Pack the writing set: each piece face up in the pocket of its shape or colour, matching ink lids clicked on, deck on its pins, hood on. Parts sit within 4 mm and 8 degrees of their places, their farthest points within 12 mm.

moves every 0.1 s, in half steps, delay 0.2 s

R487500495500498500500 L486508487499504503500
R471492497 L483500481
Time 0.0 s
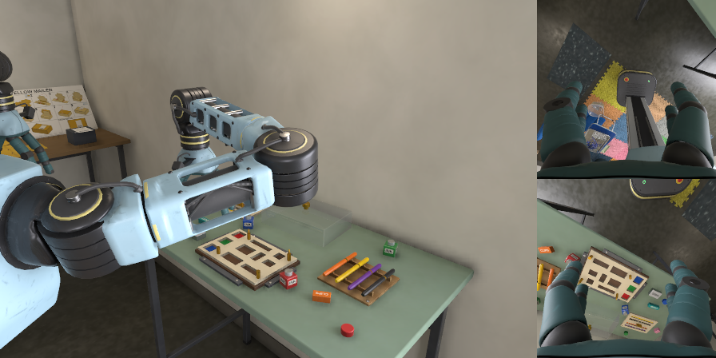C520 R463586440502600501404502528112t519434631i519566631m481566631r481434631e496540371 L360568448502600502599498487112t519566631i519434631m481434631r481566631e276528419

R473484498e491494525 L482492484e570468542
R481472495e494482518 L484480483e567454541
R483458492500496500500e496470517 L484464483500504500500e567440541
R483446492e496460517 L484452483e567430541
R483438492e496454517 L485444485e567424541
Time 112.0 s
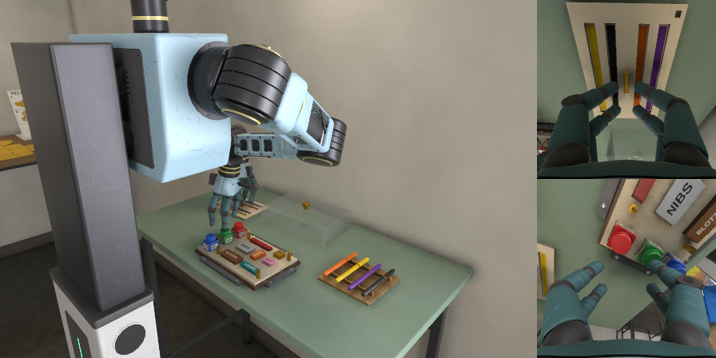C520 R467619494485599502473498404058t519463631i519538634m481537631r481463631e526549437 L478629546506600495566500575012t519514629i519486629m481488629r481513629e409536537

R452504453 Lt500511505i500484507
R467510468i500500498 Lt500512505i500481507m500488504
R484512483 Lt500504501i500491502
R494516492 Lt500499500i500500499
R498518496 Lt500497499
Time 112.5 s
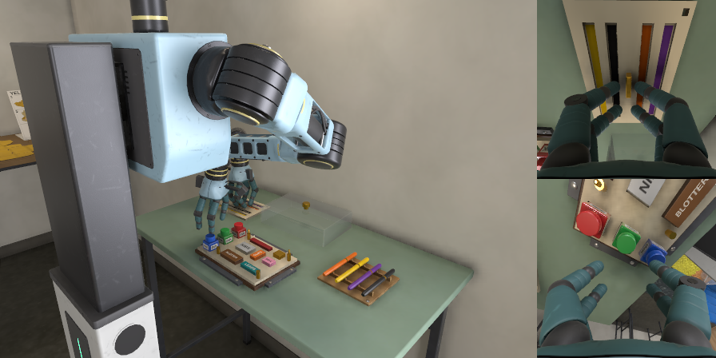C520 R459619486485599504473500404058t519463631i519538631m481537631r481463631e526551436 L478631545506600495566500575022t519520632i519481632m481485630r481516630e410537537

R500522496 Li500503499
R501526497
R501528497
R500526500i500502502
R502526499
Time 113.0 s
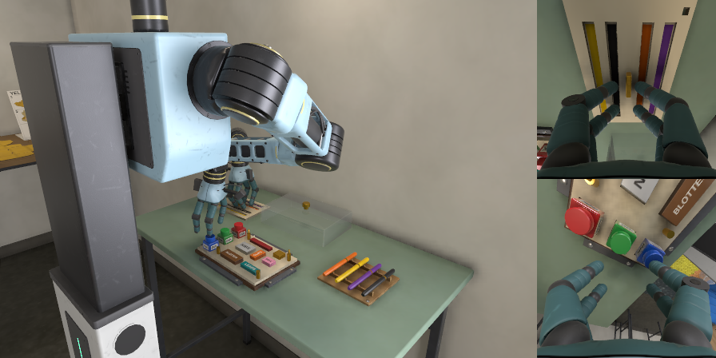C520 R458621485485599503473499404057t519463631i519536629m481537631r481463631e525552437 L478631545506600495566500575021t519518631i519481631m481482631r481518631e410537537

Ri500503504
hold
Ri500503505
Ri500504505
Ri500504505 Lt500494500i500505500m500504500r500495500
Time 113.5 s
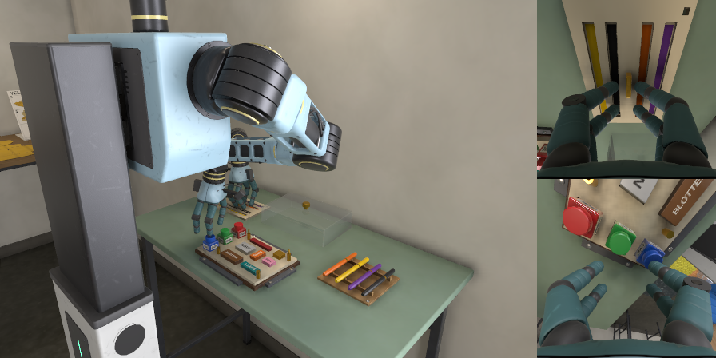C520 R458621485485599500473496404057t519463631i519536629m481537631r481463631e524552437 L478631545506600495566500575020t519518631i519482631m481482631r481518631e410537537

hold
Ri500505504 Lt500494500i500505500m500505500r500495500
Ri500505504 Lt500494500i500505500m500505500r500495500
Ri500506504 Lt500494500i500505500m500504500r500495500
Lt500494500i500505500m500505500r500495500
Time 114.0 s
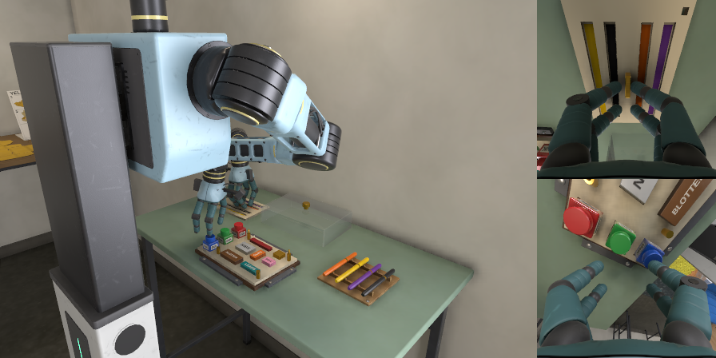C520 R458621485485599500473496404057t519463631i519536630m481537631r481463631e524552437 L478631545506600495566500575009t519512631i519486631m481487631r481513631e410537537

Lt500499499i500501500m500505500r500495500
Ri500507504 Lt500500499i500500499r500495500
Lm500505500
Lt500487494i500518492m500515492r500485492
Ri500508503 Lt500476487i500534480m500530480r500471479
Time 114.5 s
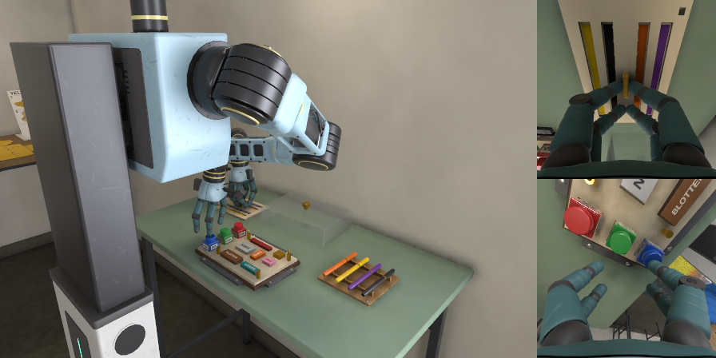C520 R458620485485599500474496404057t519463631i519536632m481537631r481463631e524552438 L478631545506600495566500575005t519509631i519488631m481492631r481506632e410537537

Lt500470480i500542467m500538467r500461466
R501528497i500508502
R501520497 L502500499
R501508497i500509502 Lt500472481
R501500497 L501494497
R502490495i500509501 L499486498
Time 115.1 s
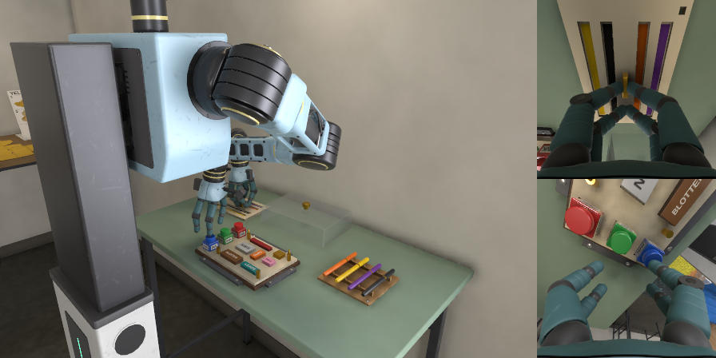C520 R458620485485599500474496404057t519463631i519536632m481537631r481463631e524551438 L478631545506600495566500575000t519506630i519490631m481495630r481504630e410537537

R511482491507494501500 L498478496
R522476484503486503500i500506499 L499470494
R543480478500472504500i500497498 L501464493
R558490469497462503500i500494498 L502458490
R570498466497454503500i500494498 L504454483
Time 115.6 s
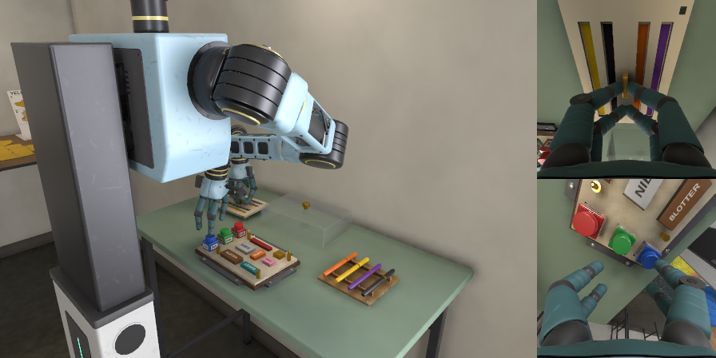C520 R461617483484599502480498402065t519463631i519544633m481537631r481463631e529550435 L478627545506600495566500575000t519506630i519490631m481495630r481504630e409535537

R571500463495452504500i500496499 L504452474500502500500
R571500463495452504500 L507452465
R570500461493452503500 L509456455
R572500461494450502500 L510462448501502502500
R572500461493450503500 L513470443
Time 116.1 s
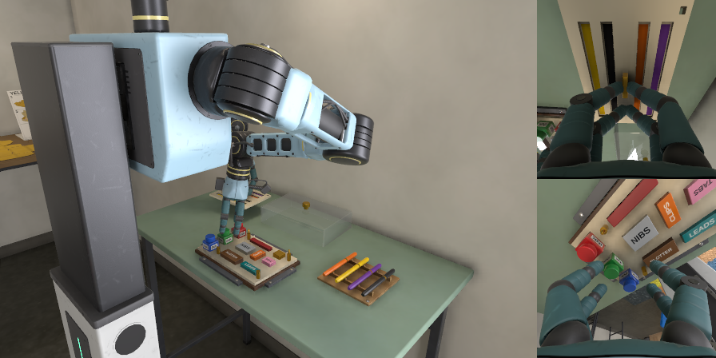C520 R474616477482598494511496401059t519463631i519538631m481537631r481463631e538546429 L479618541507600495567499574000t519506630i519490631m481495630r481504630e406532538

R572500461494450502500 L514476440500502500500
R572500461493452503500 L515480437500502500500
R570500461494452502500 L514486435e518498501
R571500463494452502500 L513490434498502501500e524498501
R570500461494450502500 L514494435
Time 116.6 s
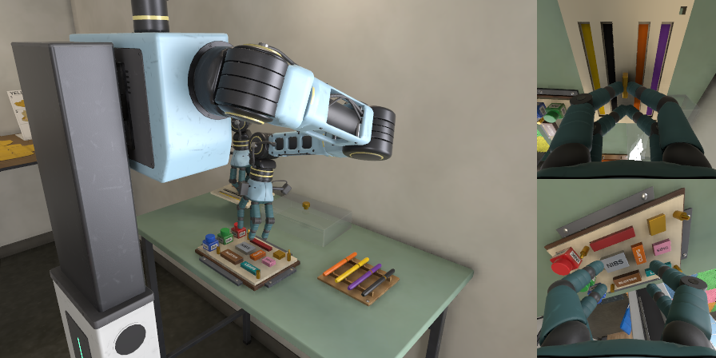C520 R490616469484597483546492412059t519463631i519538631m481537631r481463631e546542422 L482612529506600495568499573000t519506630i519490631m481495630r481504630e407530538

R571500463494450502500 L514496435500502500500
R570502461493450503500 L513498434500502500500
R570500461493452503500 L513498434500502500500
R570500461494452502500 L513498434
R570500461494452502500 L513498434500502500500
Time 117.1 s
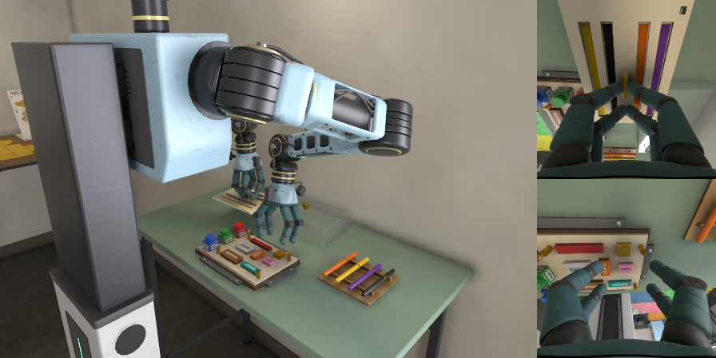C520 R505617461489596474575491434059t519463631i519538631m481537631r481463631e551538416 L485611515506600495569499573000t519506630i519490631m481495630r481504630e412531538

R570500461494450502500 L513500434
R571500463494450502500 L514500435499502498500
R569500462494450502500 L514500435497502499500
R569500462494452502500 L514498435
R569500462494452502500 L513498434500502500500
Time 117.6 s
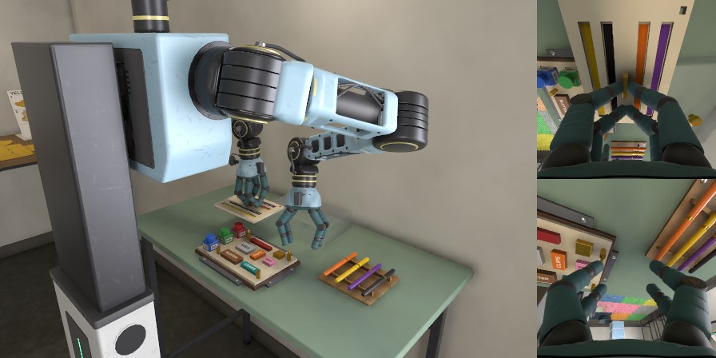C520 R521617453497595468593491466059t519463631i519538631m481537631r481463631e555534410 L489612502506600495570499572000t519506630i519490631m481495630r481504630e419533537

R569500462494452502500 L513498434500502500500
R569498462494450502500 L514498435e548508484
R569500462493450503500 L514500435500502500500
R570500461494450502500 L513500438
R570500461494452502500 L511500439500504500500
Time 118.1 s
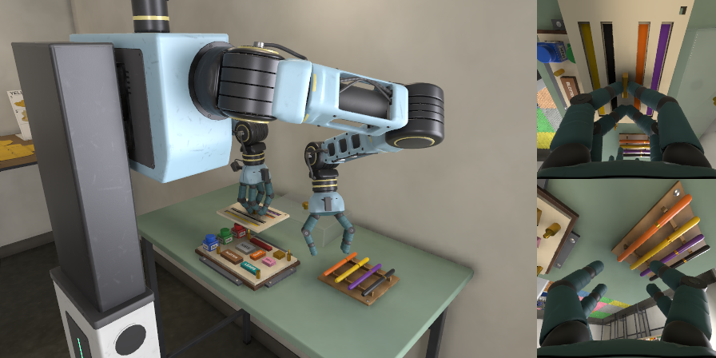C520 R538617444508593465600493505059t519463631i519538631m481537631r481463631e559529401 L492611487506600494571500571000t519506630i519490631m481495630r481504630e430536534

R569498462494452502500 L510500441
R569498462494452502500 L510500446
R567502463494452502500 L508504453
R569504462494450502500e504482468 L507508460
R565514464494450501500 L505514470
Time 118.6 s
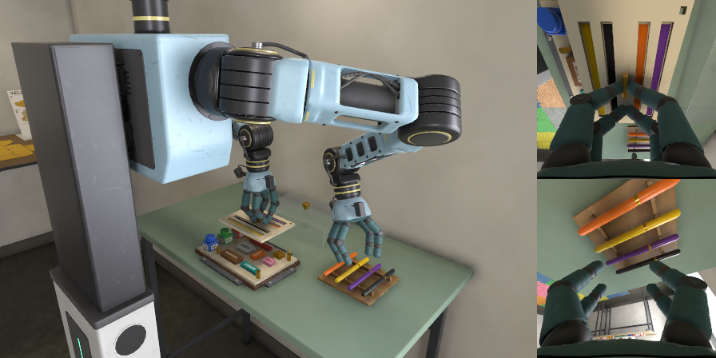C520 R552617437517592466593496537059t519463631i519538631m481537631r481463631e560526394 L495612476506600495572500570000t519506630i519490631m481495630r481504630e437539530

R561522465494452501500 L501516478
R542534476494462502500 L500518489
R524540485496472502500 L498518494t500473482i500541466r500463468
R508532494
L498506501
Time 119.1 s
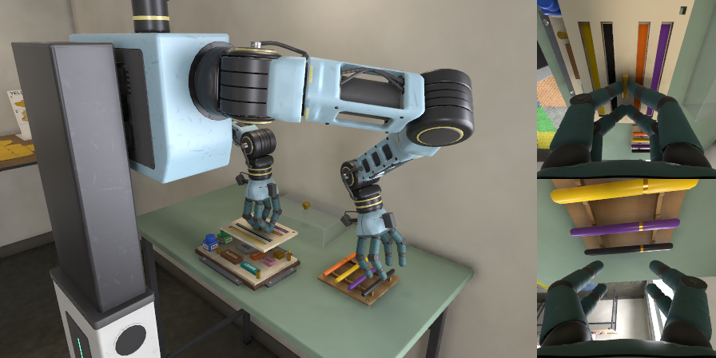C520 R565621430526592470576500565059t519463631i519538631m481537631r481463631e561524387 L496615470506600494572500570000t519506630i519490631m481495630r481504630e441541526

hold
hold
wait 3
R494498502 L496498502
L494498502
hold
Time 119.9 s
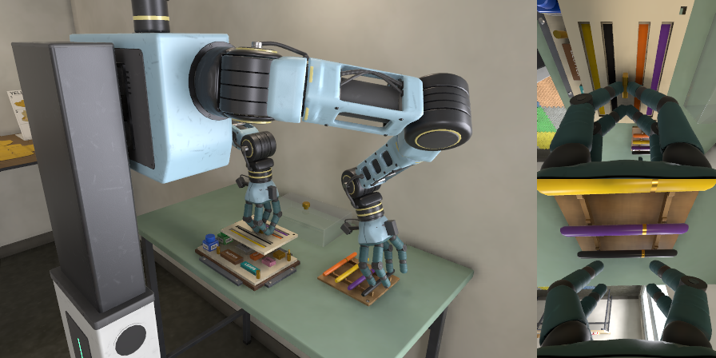C520 R566625430528591470573500569059t519463631i519538631m481537631r481463631e561525388 L496616470506600494572500570000t519506630i519490631m481495630r481504630e441542526

hold
hold
hold
L491500473499502503500
L483502451497502503500
L480506437495500504500
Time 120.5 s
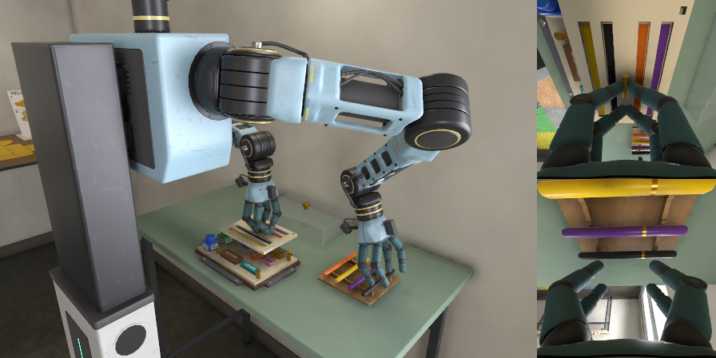C520 R566625430528591470573500569059t519463631i519538631m481537631r481463631e561525388 L496616470506600494572500570000t519506630i519490631m481495630r481504630e441542526

R497498499 L480510443495500504500
L487512464
L492510482
L496508495
hold
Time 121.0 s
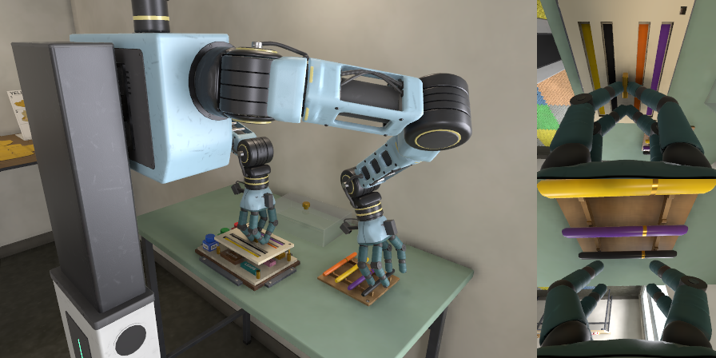C520 R566625430528591470573500569059t519463631i519538631m481537631r481463631e561525388 L493618460503600492572504569000t519506630i519490631m481495630r481504630e444546522

L498502501
L499502503
L500502500
hold
L497500497
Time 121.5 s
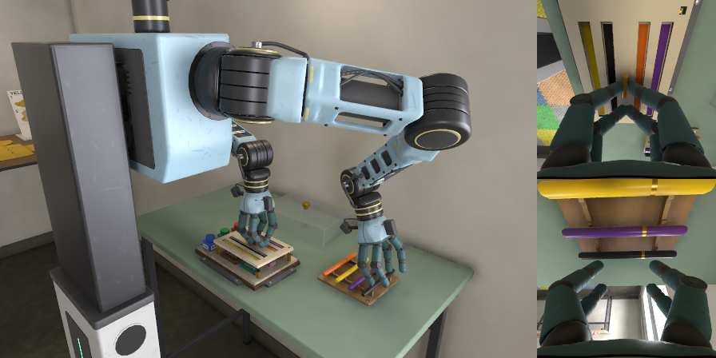C520 R566625430528591470573500569059t519463631i519538631m481537631r481463631e561525388 L493619460503600492572504569000t519506630i519490631m481495630r481504630e444546522

hold
L495500498
L496500500
L496500502
L497502503
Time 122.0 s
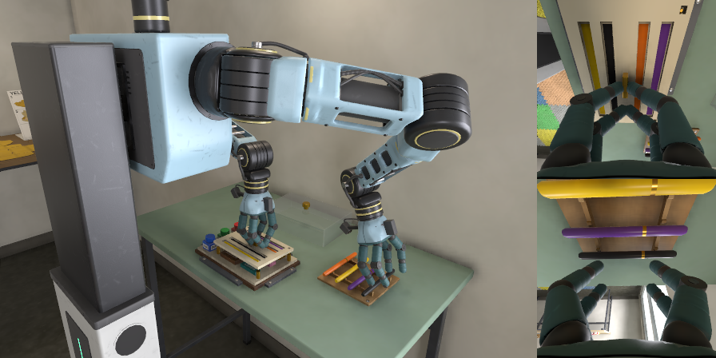C520 R566625430528591470573500569059t519463631i519538631m481537631r481463631e561525388 L493620459503600492572504569000t519506630i519490631m481495630r481504630e444547522

L498504501
hold
L497504499
hold
hold
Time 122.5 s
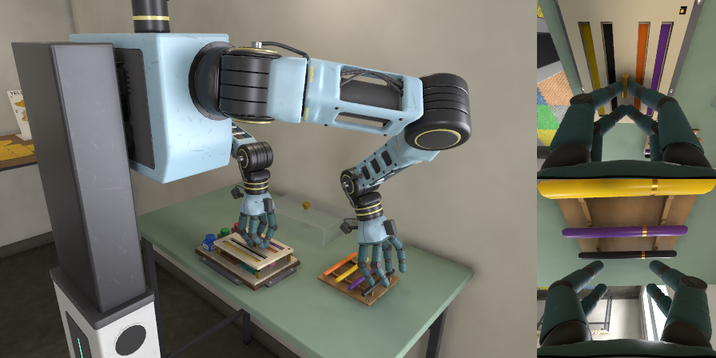C520 R566625430528591470573500569059t519463631i519538631m481537631r481463631e561525388 L493620460503600492572504569000t519506630i519490631m481495630r481504630e444547522

hold
Rt500499500m500501500r500499500
Rt500490501i500509501m500510501r500490501
Rt500471498i500528498m500529498r500471498
Rt500455489i500546489m500546489r500454489
Rt500458484i500547481m500547481r500453481
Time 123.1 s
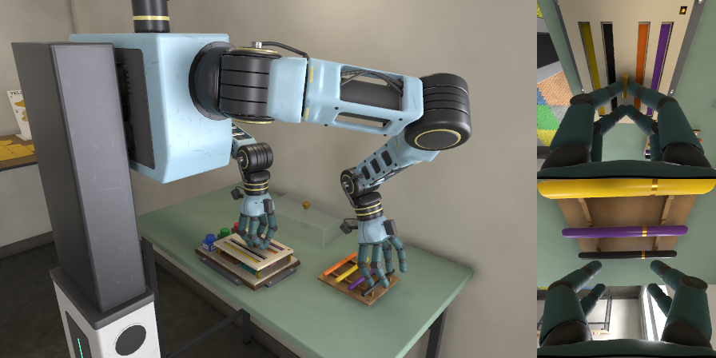C520 R566625430528591470573500569069t519457631i519542632m481542632r481458632e561525388 L493621460503600492572504569000t519506630i519490631m481495630r481504630e444547521

Rt500470483i500533482m500533482r500467482 Lt500473483i500542465
Lm500536468r500464468
Rt500494495 Lm500535468r500465468
Lm500534469
Rt500507505i500494504m500493505r500507505
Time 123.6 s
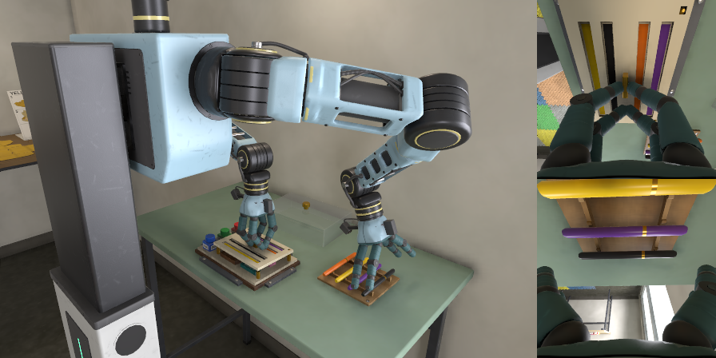C520 R566625430528591470573500569112t519406614i519592615m481594613r481406613e561525388 L493621460503600492572504569000t519506630i519490631m481495630r481504630e444547521

R498506501500498500500t500512508i500494504m500488508r500513508 L497502499501500497500
R500512500500496500500t500506504 L497508499503500497500m500535470r500465469
R500524500t500505503i500494503m500495503r500506503 L497510499
R500528500t499500500i500499501m500500499r500501501 L498508501m500536470
R498526501t500508505i500489507m500490506r500510506 L498504501r500466469
R497518499t500503501i500497501m500498501r500501500 Lr500464469
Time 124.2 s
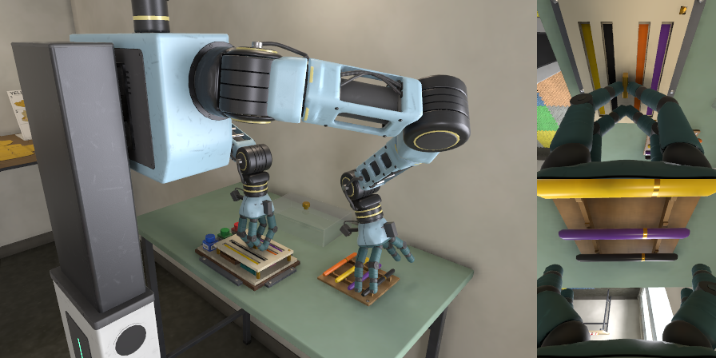C520 R566627430528591471572500570112t519415620i519585619m481583621r481418621e561526389 L493622460504600493572502569000t519506630i519490631m481495629r481504629e444547521

Rt500510505i500483508m500483508r500517508
Rt500498499i500502499m500502499r500496498
Rm500504498
Rt500495497i500507496
Rt500498499i500503498
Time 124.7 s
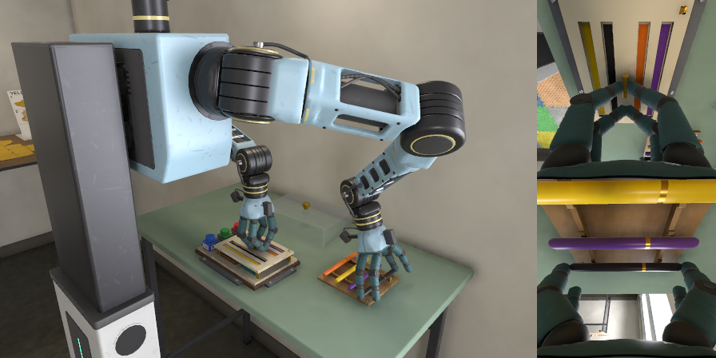C520 R566630430528591471572500570112t519423624i519575625m481574626r481427626e560528391 L493623460504600493572502569000t519506630i519490631m481495629r481504629e444548521

Rt500508505i500493504m500494504r500506504 L497500499t500479488i500534476m500529479r500471479
R498500501t500510506i500490506 Lt500493497i500513494m500511495r500489495
Rt500507504i500494504r500507504 L497498499t500501500i500499500m500499500r500501500
Rt500501500i500499500m500498501r500502501 Lt500503500i500497500m500497500r500503500
Rt500505502i500494503m500494503r500507503 L498496501t500505500i500495500m500495500r500505500
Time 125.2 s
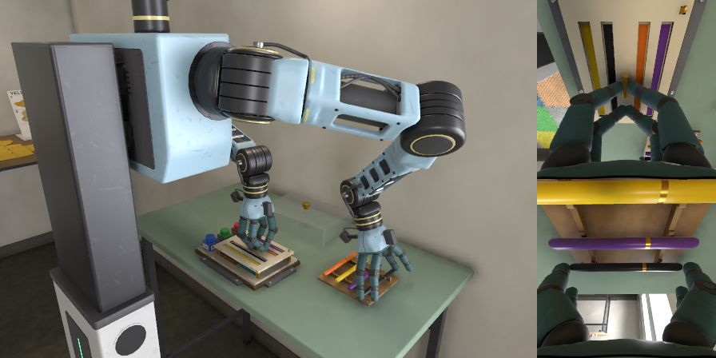C520 R566630430528591471572500570112t519424625i519577625m481576625r481423625e560528391 L493623460504600493572502569001t519507630i519490631m481494629r481505630e444548521

Rt500509504i500487506m500488505r500513505 L498488501t500518500i500483500m500484501r500517501
Rt500512505i500482507m500484506r500516506 L498476501500502500500m500484501r500517501
Rm500487504r500513504 L502462506500510500500t500511500i500491500
Rt500514506i500481507m500489503r500511503 L508454514500518500500r500507500
R497502499t500511505i500485506m500497501r500503501 L518452527499526498500m500497500
